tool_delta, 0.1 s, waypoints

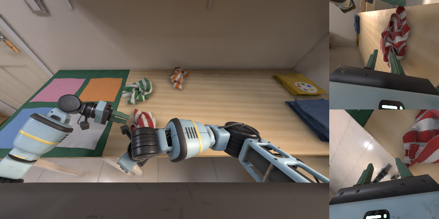R -140 476 119, -42 91 4, 54 22 81, 63. L -184 429 283, 87 49 0, -49 87 -1, 36. Base. Head 0 52. Camera 1305, 0 78 62, 100 0 0

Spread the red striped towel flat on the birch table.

R504527477478478563500 L500500499 E499500
